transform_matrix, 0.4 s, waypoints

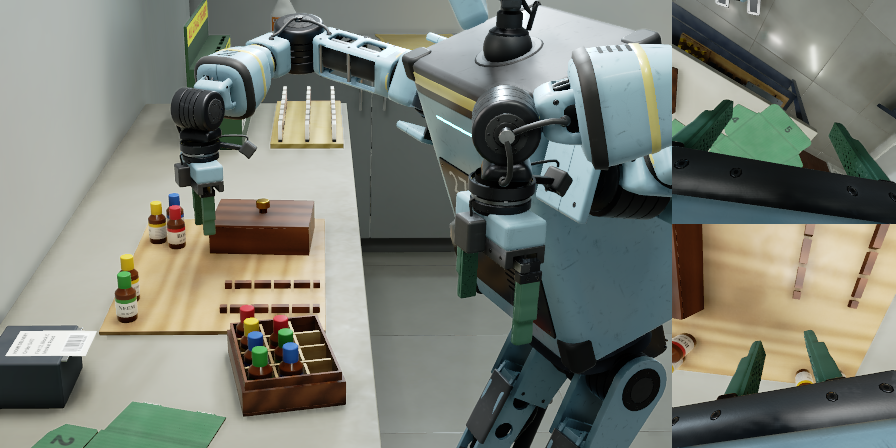R 459 -356 127, -1 1 -100, -4 100 1, 45. L 313 399 283, 0 0 -100, 0 100 0, 110. Base. Camera 818 1233 761, -33 -87 -37, -93 36 0
right matrix: -0.999 -0.036 -0.007 0.459 -0.036 0.999 0.007 -0.356 0.006 0.007 -1.000 0.127; gripper: 0.045
left matrix: -1.000 -0.001 0.001 0.313 -0.001 1.000 -0.001 0.399 -0.001 -0.001 -1.000 0.283; gripper: 0.110
base: 0.000 0.000 0.000

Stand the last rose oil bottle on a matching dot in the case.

right matrix: -0.999 -0.036 -0.002 0.471 -0.036 0.999 -0.005 -0.520 0.003 -0.005 -1.000 0.124
left matrix: -1.000 -0.001 0.001 0.314 -0.001 1.000 -0.001 0.399 -0.001 -0.001 -1.000 0.283
